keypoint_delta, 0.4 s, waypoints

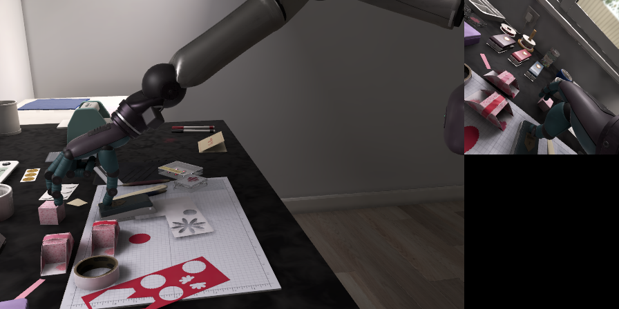R -255 295 699, -18 98 -5, -94 -18 -29, 64, tips 14 8 124, 24 87 125, 6 88 125, -10 40 66, -21 39 60. Camera 344, 0 30 95, 100 0 0

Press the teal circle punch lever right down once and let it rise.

R504490503498503500491496497t502497501i500500500m500499500r500500500l500500499
